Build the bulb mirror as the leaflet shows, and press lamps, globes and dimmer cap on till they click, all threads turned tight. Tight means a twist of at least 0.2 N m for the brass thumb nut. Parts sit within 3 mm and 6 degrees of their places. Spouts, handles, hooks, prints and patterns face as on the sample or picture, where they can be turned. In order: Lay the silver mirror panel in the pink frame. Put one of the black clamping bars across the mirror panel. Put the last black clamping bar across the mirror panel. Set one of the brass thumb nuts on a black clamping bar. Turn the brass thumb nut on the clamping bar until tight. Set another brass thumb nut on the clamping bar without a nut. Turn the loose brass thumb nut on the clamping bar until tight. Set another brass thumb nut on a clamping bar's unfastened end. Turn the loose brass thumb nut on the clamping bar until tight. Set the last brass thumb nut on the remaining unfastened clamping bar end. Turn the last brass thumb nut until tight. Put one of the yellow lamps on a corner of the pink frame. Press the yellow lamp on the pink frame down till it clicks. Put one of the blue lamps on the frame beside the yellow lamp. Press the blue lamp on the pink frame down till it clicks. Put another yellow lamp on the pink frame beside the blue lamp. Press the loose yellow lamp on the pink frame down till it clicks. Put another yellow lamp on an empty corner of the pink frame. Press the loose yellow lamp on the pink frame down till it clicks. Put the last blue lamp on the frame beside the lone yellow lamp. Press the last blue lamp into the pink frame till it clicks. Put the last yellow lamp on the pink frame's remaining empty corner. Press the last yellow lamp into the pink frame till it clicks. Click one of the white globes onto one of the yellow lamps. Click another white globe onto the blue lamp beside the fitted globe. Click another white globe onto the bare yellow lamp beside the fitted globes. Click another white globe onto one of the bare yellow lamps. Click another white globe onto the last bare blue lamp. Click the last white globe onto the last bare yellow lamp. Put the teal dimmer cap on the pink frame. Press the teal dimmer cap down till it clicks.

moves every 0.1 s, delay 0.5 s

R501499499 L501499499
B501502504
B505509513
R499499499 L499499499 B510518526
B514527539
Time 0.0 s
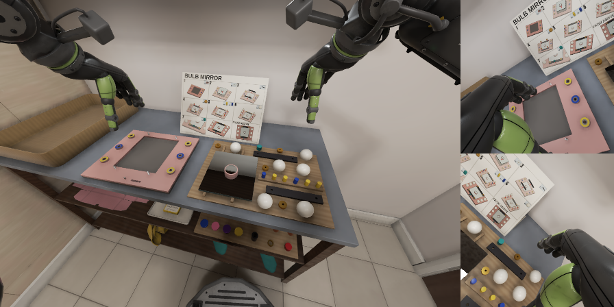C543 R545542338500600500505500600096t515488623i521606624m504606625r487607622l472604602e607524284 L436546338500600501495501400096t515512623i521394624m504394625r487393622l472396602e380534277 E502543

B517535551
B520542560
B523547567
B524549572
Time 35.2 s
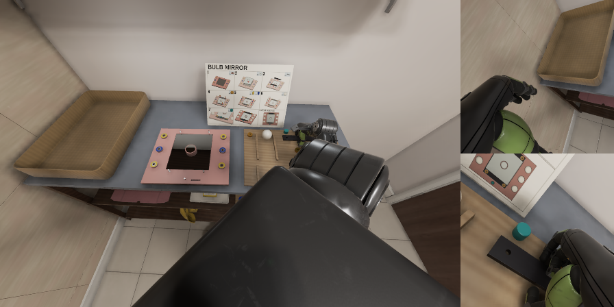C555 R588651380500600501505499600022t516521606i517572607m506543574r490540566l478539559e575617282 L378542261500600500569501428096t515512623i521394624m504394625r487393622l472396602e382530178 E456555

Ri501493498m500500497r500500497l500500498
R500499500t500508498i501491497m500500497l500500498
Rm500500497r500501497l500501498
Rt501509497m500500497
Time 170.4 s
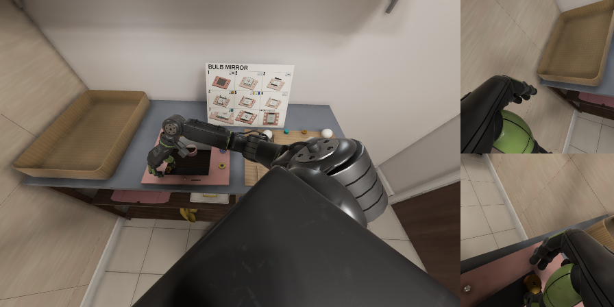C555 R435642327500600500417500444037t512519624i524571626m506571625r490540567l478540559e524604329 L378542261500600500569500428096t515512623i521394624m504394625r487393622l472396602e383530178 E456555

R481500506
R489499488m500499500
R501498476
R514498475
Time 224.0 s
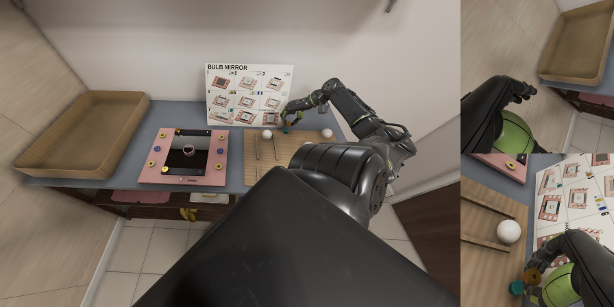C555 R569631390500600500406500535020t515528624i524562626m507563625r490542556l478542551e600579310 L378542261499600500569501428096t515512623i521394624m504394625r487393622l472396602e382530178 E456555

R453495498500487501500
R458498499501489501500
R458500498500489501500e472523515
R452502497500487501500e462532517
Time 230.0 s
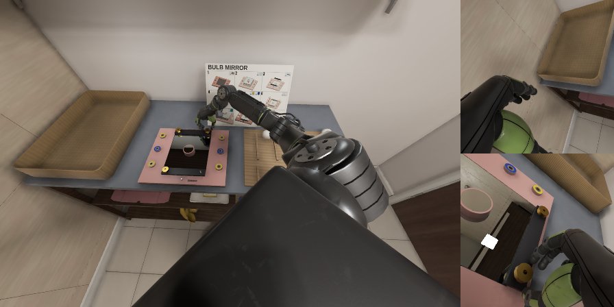C555 R471642391500600499401500512034t515523624i524571625m506571625r490541564l478540557e547594338 L378542261500600500569501428096t515512623i521394624m504394625r487393622l472396602e383531178 E456555

R511500523
R503500528
R493500522m500495499
R487499508i499496500
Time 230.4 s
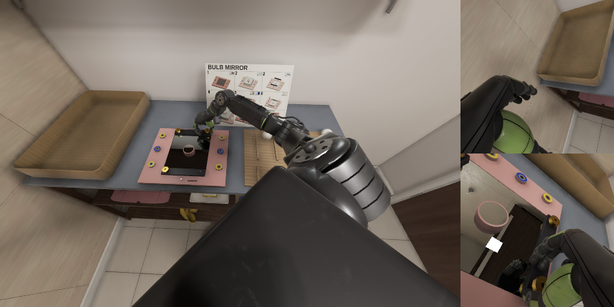C555 R471642382500600500401500512034t514522624i524571625m506571625r490541566l478540559e553596335 L378542261500600500569500428096t515512623i521394624m504394625r487393622l472396602e383530177 E456555

R484498489
R489498476
R500498471
R508499476m500501500
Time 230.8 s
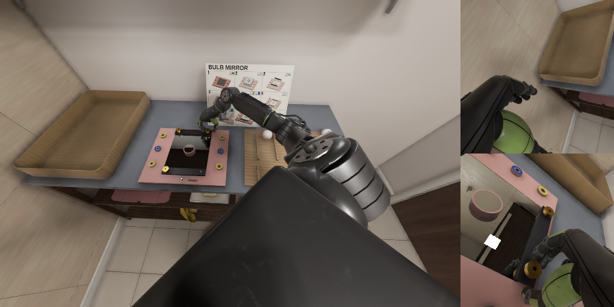C555 R475642389500600499401500512035t515523624i525574626m506572625r490540566l479539560e552594337 L378542261500600500569500428096t515512623i521394624m504394625r487393622l472396602e383531178 E456555

R516499492t503504500
R517499509t501501500
R511499523i500501500
R503500528m500496500
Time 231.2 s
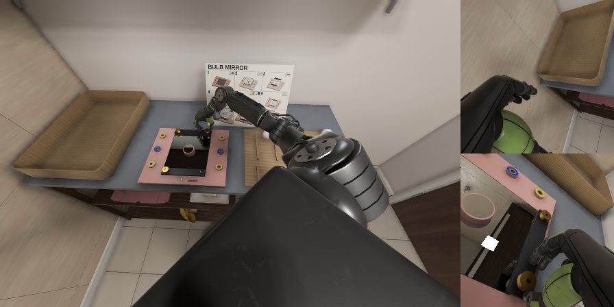C555 R470642387500600500401500512037t511519624i524570625m506570625r490540566l479539560e549595337 L378542261500600500569500428096t515512623i521394624m504394625r487393622l472396602e383530177 E456555

R493499522m499494499
R487499508i499496499m500498500
R484498490
R490498477m500501500
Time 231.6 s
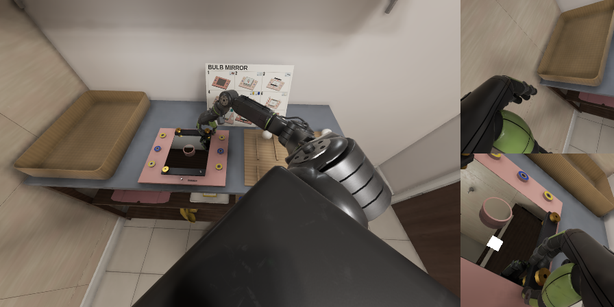C555 R474642383500600500401500512034t515523624i524570626m507574626r490540566l479539560e555595335 L378542261500600500569501428096t515512623i521394624m504394625r487393622l472396602e383531178 E456555

R500499471
R508499475
R515498492t502504500
R516499509t500501500
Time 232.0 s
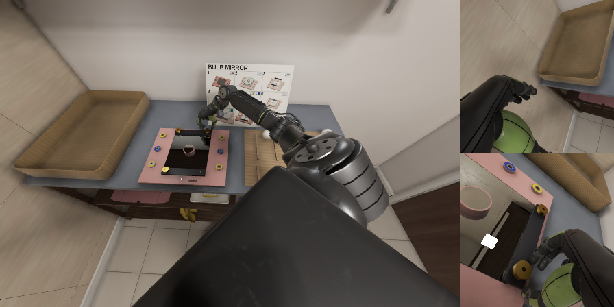C555 R472642391500600499401500512033t515523624i524571625m506570625r490540566l479539560e548594338 L378542261500600500569500428096t515512623i521394624m504394625r487393622l472396602e383531177 E456555

R512500523
R504500527
R493499522m500495499
R486499508i499496500
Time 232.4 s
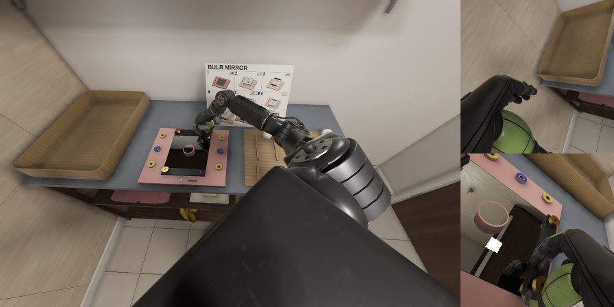C555 R471642382500600500401500512034t515522625i524570625m506571625r490540566l479539560e553596335 L378542261500600500569501428096t515512623i521394624m504394625r487393622l472396602e383531178 E456555

R484498490
R490498477
R500499471
R508499476t505504500
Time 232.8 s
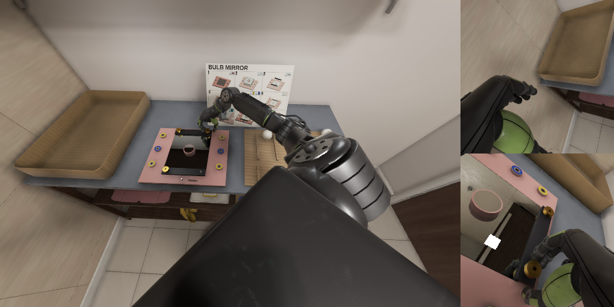C555 R475642389500600499401500512035t515523625i524574626m506572626r490540566l479539560e552594337 L378542261500600500569500428096t515512623i521394624m504394625r487393622l472396602e383531178 E456555

R515499492
R517499509
R512499523
R503499528
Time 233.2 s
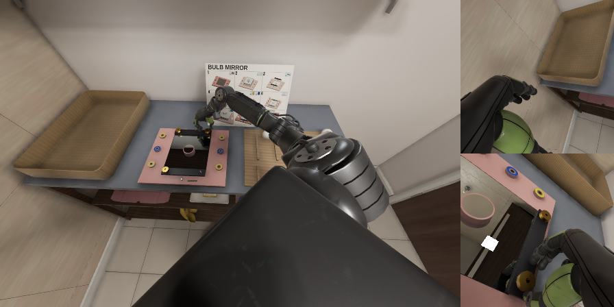C555 R470642387500600500401500512037t510519625i524570625m506570625r490540566l479539560e549595336 L378542261500600500569500428096t515512623i521394624m504394625r487393622l472396602e383530177 E456555

R493499522
R487499508
R485499489
R489499476
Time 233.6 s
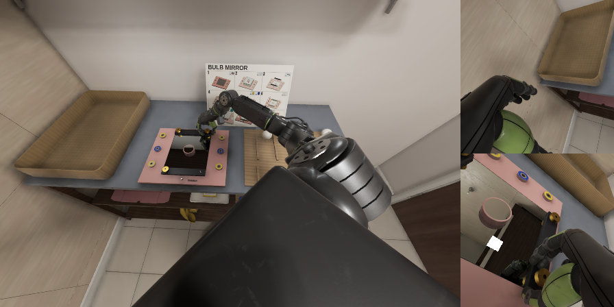C555 R474642383500600500401500512034t515523625i524570625m507574626r490540566l479539560e555596335 L378542261500600500569501428096t515512623i521394624m504394625r487393622l472396602e383531178 E456555

R499499471
R508499476e522501495
R516498492
R517499509
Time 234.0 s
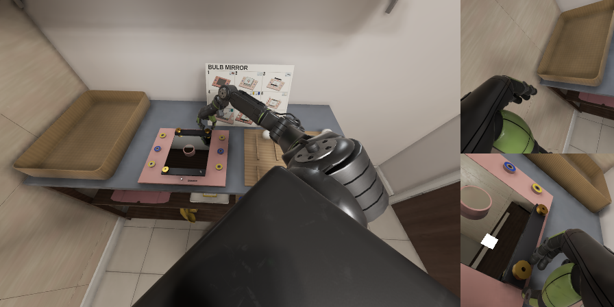C555 R472642392500600499401500512033t515523625i524571626m507570625r490540566l479539560e547594338 L378542261500600500569500428096t515512623i521394624m504394625r487393622l472396602e383531177 E456555

R511499523
R503499528m499497499
R493500522m499495499
R487500509m500499500
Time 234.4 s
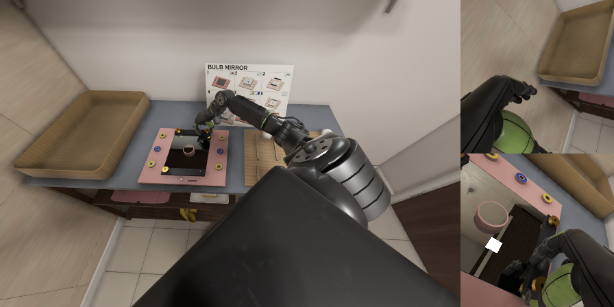C555 R471642382500600500401500512034t515522625i524570626m507570625r490540566l479539560e553596335 L378542261500600500569501428096t515512623i521394624m504394625r487393622l472396602e383530178 E456555

R485498490
R490497477
R499498471
R507499475
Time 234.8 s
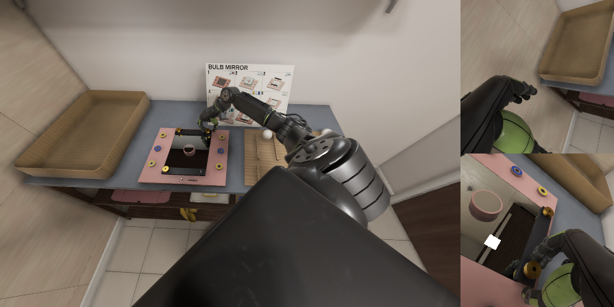C555 R475642389500600499401500512035t515523625i524574626m507571625r490540566l479539560e552594337 L378542261500600500569500428096t515512623i521394624m504394625r487393622l472396602e383530178 E456555

R516499491
R517499509
R511499523
R503500528
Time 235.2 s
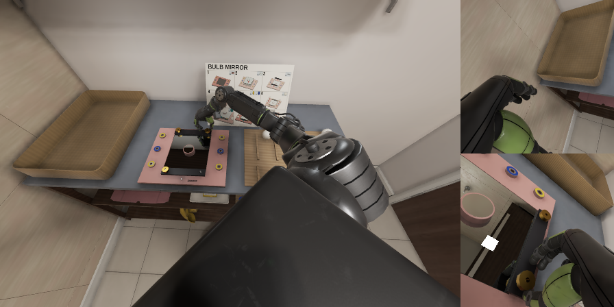C555 R470642387500600500401500512036t511520625i524570626m506570625r490540566l479539560e549594337 L378542261500600500569500428096t515512623i521394624m504394625r487393622l472396602e383530177 E456555

R493500522m499495499
R487499508
R484498489
R490498477m500501500
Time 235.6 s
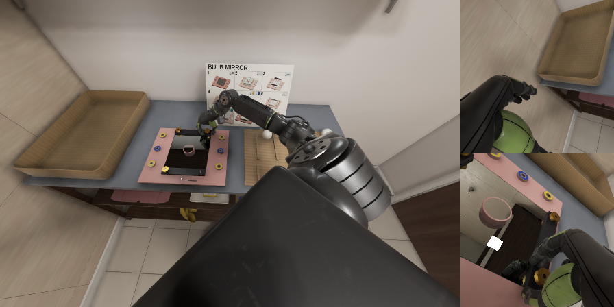C555 R474642383500600499401500512035t515523625i524570626m507574626r490540566l479539560e556595336 L378542261500600500569501428096t515512623i521394624m504394625r487393622l472396602e383530178 E456555

R500499472
R507499475
R515498492
R517499509
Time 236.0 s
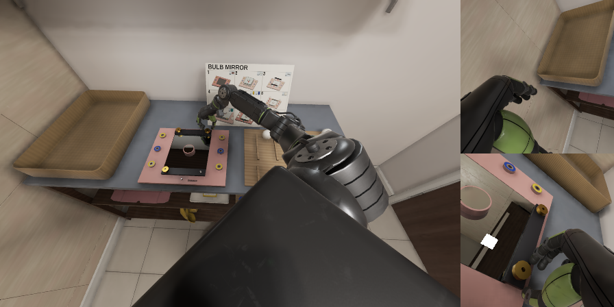C555 R472642391500600499401500512033t515523625i524571626m506570626r490540566l479539560e548593338 L378542261500600500569500428096t515512623i521394624m504394625r487393622l472396602e383530177 E456555

R512500523
R504500522t500498500i500502500m500498499
R495499506m500496499
R491499494m500500499
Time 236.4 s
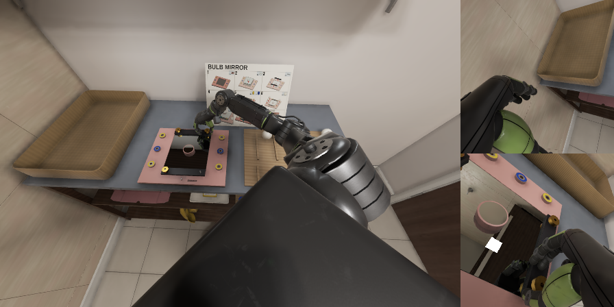C555 R471642382500600500401500512034t515522625i524570626m506571626r490540566l479539560e553595336 L378542261500600500569501428096t515512623i521394624m504394625r487393622l472396602e383530178 E456555

R494498493
Rm500501500
hold
hold
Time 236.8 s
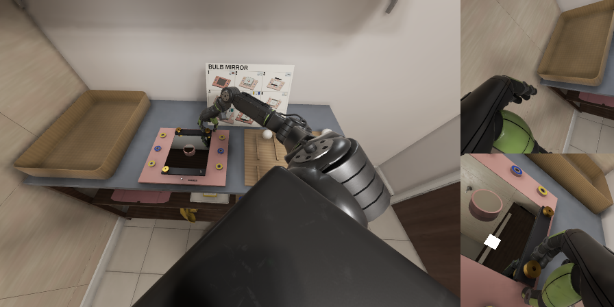C555 R475642388500600499401500512036t515523625i524574626m506572626r490540566l479539560e553594337 L378542261500600500569500428096t515512623i521394624m504394625r487393622l472396602e383530178 E456555

hold
hold
R500499499
hold
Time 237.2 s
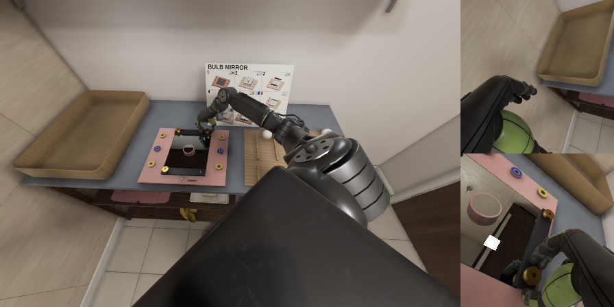C555 R472642387500600499401500512037t515521625i524573626m506572625r490540566l479539560e552594337 L378542261500600500569501428096t515512623i521394624m504394625r487393622l472396602e383530178 E456555

hold
R499499511t500501500i500499500
R497499519t500506499i500497499m500498499r500500499l500500499
R491499505t500501500i500499500m499500500r499500500l500500499
R488499484t500505499i500497500m500498500r500500499
R496498473t500498500i500500501r500501500l500500501
R505498471
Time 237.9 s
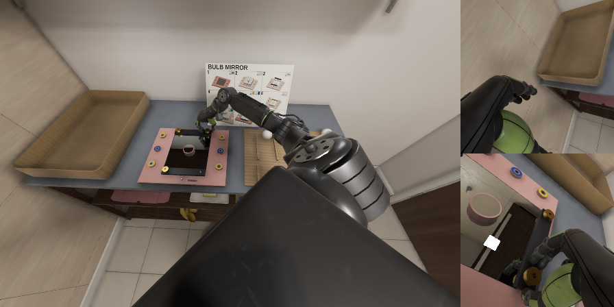C555 R472642387500600499401500512037t515521625i524573626m506573625r490540566l479539560e552594337 L378542261500600500569500428096t515512623i521394624m504394625r487393622l472396602e383530178 E456555

R513498482t509505500i500501500r500500501
R519499501t503503500
R515500517
R507500527t499500500
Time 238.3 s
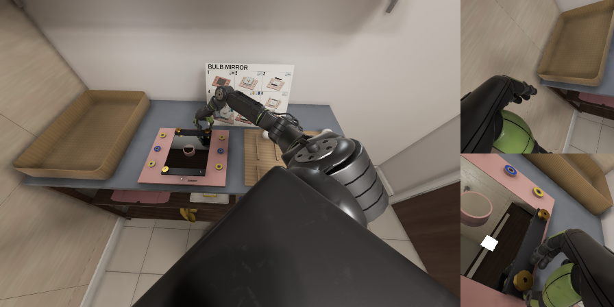C555 R469642389500600500401500512036t510521624i524571625m506572625r490540566l479539559e548594337 L378542261500600500569500428096t515512623i521394624m504394625r487393622l472396602e383530177 E456555

R496499525m499495499
R488499515i499496499
R483499497
R486498481
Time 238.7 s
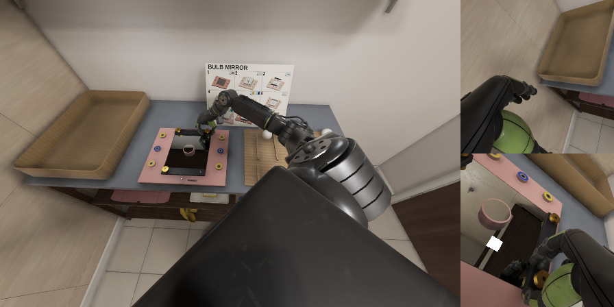C555 R474642383500600500401500512034t516523624i524571626m507572625r490540566l479539560e555595336 L378542261500600500569501428096t515512623i521394624m504394625r487393622l472396602e383530178 E456555

R495498473
R505498472
R513498484t507506500
R519499502t502503500
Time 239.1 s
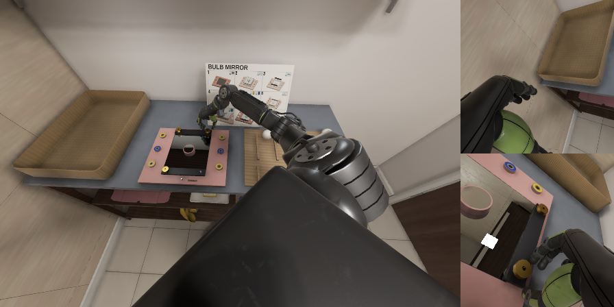C555 R472642392500600499401500512033t515523624i524571625m506571625r490540567l479539560e548593338 L378542261500600500569500428096t515512623i521394624m504394625r487393622l472396602e383530178 E456555

R515500517
R507500527t499500500
R496499525
R488499515
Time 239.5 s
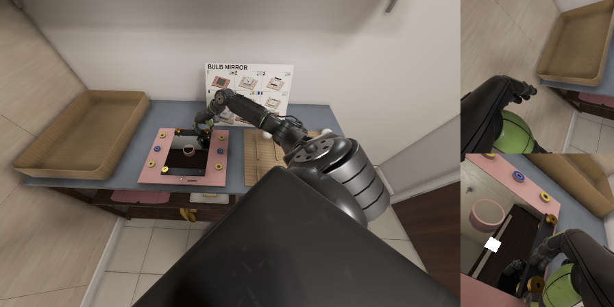C555 R470642383500600500401500512035t513520624i523570625m506570625r490540567l479539560e552595336 L378542261500600500569500428096t515512623i521394624m504394625r487393622l472396602e383530177 E456555

R483499496
R486498481
R495498473
R505499472t504503500e522502494
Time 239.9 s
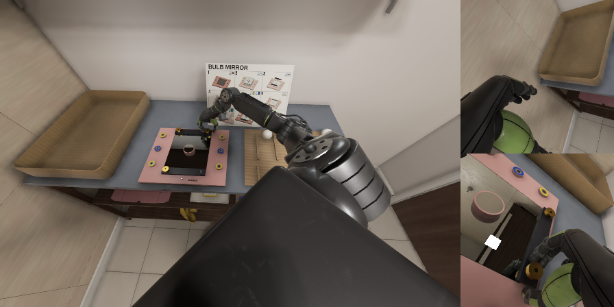C555 R475642388500600499401500512035t515523624i524574626m506572625r490540567l479539560e553594337 L378542261500600500569500428096t515512623i521394624m504394625r487393622l472396602e383530178 E456555

R513498484t507506500
R519499501t503503500
R514499517t501501500
R507500528t499500500
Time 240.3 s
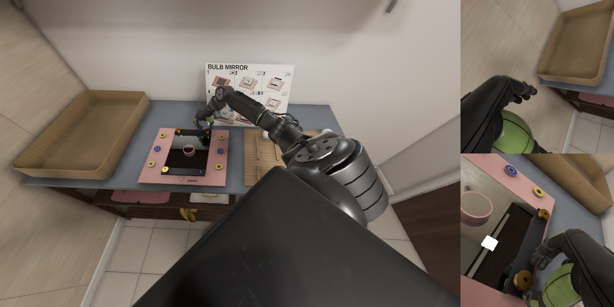C555 R469642389500600500401500512035t511520624i523570625m506571625r490540567l479539560e548594337 L378542261500600500569500428096t515512623i521394624m504394625r487393622l472396602e383530177 E456555

R497499526
R488499515
R483499496
R485498481
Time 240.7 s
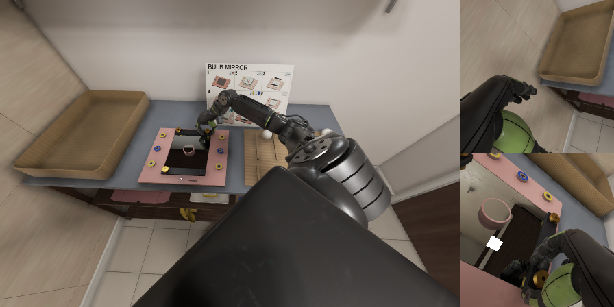C555 R474642383500600500401500512034t516523625i523570625m506572625r490540567l479539560e556594336 L378542261500600500569501428096t515512623i521394624m504394625r487393622l472396602e383530178 E456555

R495498473
R505499472
R513499483t507506499
R519498501
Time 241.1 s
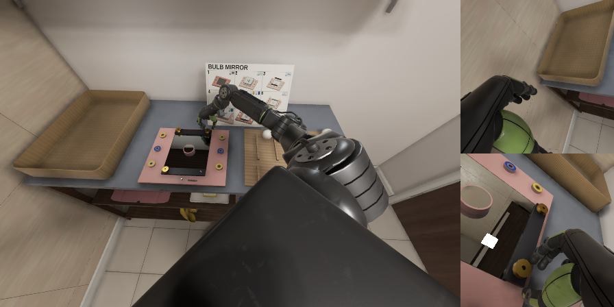C555 R472642392500600499401500512033t515523625i524571625m506571625r490540567l479539560e548593338 L378542261500600500569500428096t515512623i521394624m504394625r487393622l472396602e383530178 E456555

R515499518t501501500
R507500527
R496500525
R488499515
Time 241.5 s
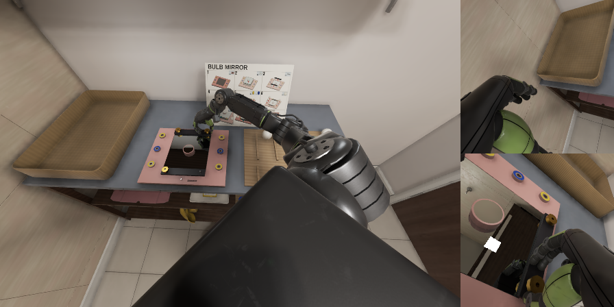C555 R470642383500600500401500512035t513520625i523570625m506571625r490540567l479539560e552595336 L378542261500600500569500428096t515512623i521394624m504394625r487393622l472396602e383530177 E456555

R484498496
R486498481
R495499472
R504499472
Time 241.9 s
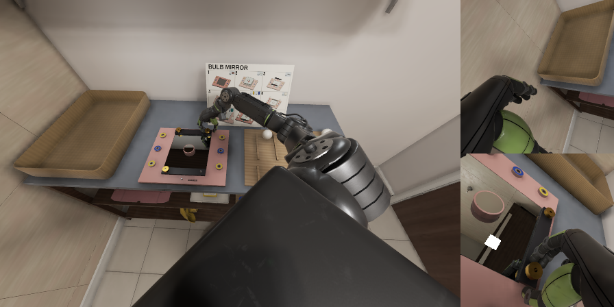C555 R475642389500600499401500512035t516523624i524574626m506572625r490540567l479539560e553593337 L378542261500600500569500428096t515512623i521394624m504394625r487393622l472396602e383530178 E456555

R512498484
R519499501
R515499517
R507500527m500499500
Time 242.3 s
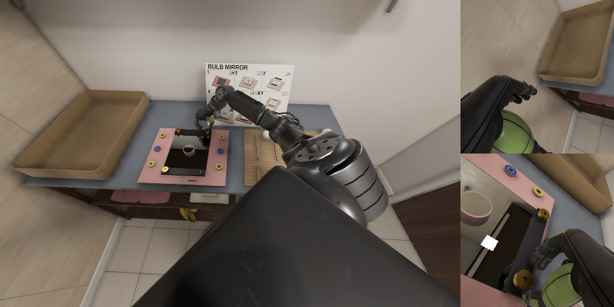C555 R469642389500600500401500512035t511521625i523570625m506571625r490540567l479539560e548594338 L378542261500600500569500428096t515512623i521394624m504394625r487393622l472396602e383530177 E456555

R497500525m500495499
R488499516
R483498497
R485498481
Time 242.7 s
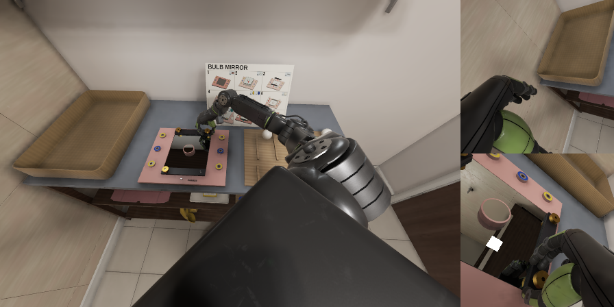C555 R474642383500600500401500512034t515523625i523570625m506572625r490540567l479539560e556594336 L378542261500600500569501428096t515512623i521394624m504394625r487393622l472396602e383530178 E456555

R495499472
R505499471t504502500
R513499483t507506499m500501500
R519499501
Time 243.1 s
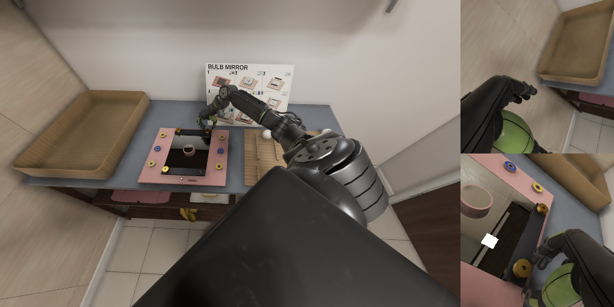C555 R472642392500600499401500512033t515523624i524571625m506571625r490540567l479539560e548593338 L378542261500600500569500428096t515512623i521394624m504394625r487393622l472396602e383530178 E456555

R515499518t500501500
R507499527m500498500
R496499525m499494499
R488499515
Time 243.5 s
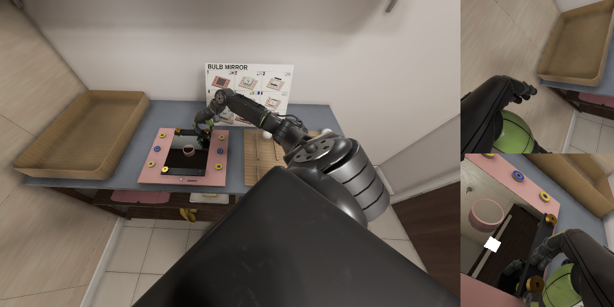C555 R470642383500600500401500512035t514521625i523570625m506570625r490540567l479539560e552595336 L378542261500600500569500428096t515512623i521394624m504394625r487393622l472396602e383530177 E456555

R483499496m500499500
R485498481m500501500
R495498472m500501500
R505499472
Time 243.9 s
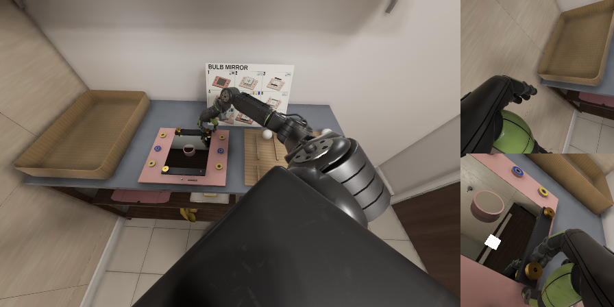C555 R475642389500600499401500512035t516523624i524574626m507573626r490540567l479539560e553594337 L378542261500600500569500428096t515512623i521394624m504394625r487393622l472396602e383530178 E456555

R513499483t507506500
R519499501t502503500
R515499518t500501500
R507500526t499498500i500502501m500500499
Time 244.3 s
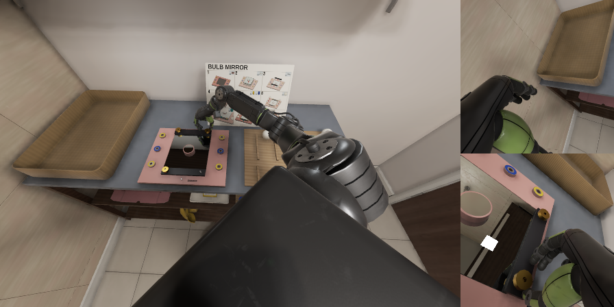C555 R469642389500600500401500512035t511520624i523570625m506570625r490540567l479539560e548594337 L378542261500600500569500428096t515512623i521394624m504394625r487393622l472396602e383530177 E456555

R497499514i500502500m500496499
R491498497t500498500
R492498492
hold
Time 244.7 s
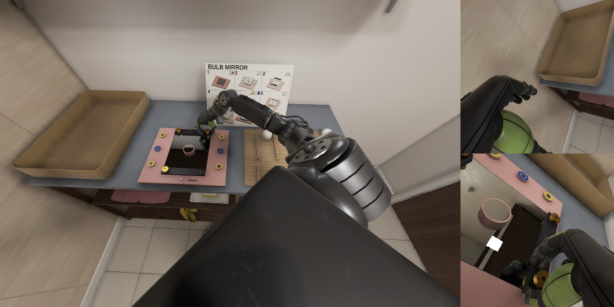C555 R474642383500600500401500512034t516523625i523570625m506573626r490540567l479539560e556595336 L378542261500600500569501428096t515512623i521394624m504394625r487393622l472396602e383530178 E456555

R500499498m500501500
R500499499
R500499501t500501500i500501500m499500500
R499499511t500505499i500498500m500497499r500500499l500500499
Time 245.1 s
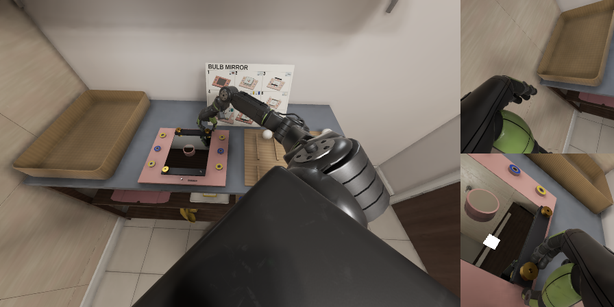C555 R473642388500600499401500512036t515522625i524573625m506572625r490540567l479539560e552594337 L378542261500600500569500428096t515512623i521394624m504394625r487393622l472396602e383530178 E456555

R497499518t500501500m500498500
R491499504t500505499i500498500m500498500
R488499484t500499500m500500501
R496499473e515503495
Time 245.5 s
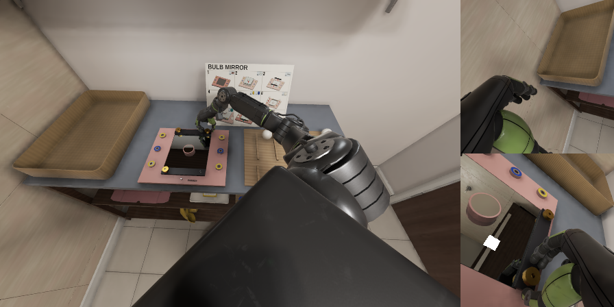C555 R472642387500600499401500512036t515521625i524573625m507572625r490540567l479539560e551594337 L378542261500600500569501428096t515512623i521394624m504394625r487393622l472396602e383530178 E456555

R505499470
R514499481t509505500
R520498500
R515499517t501501500
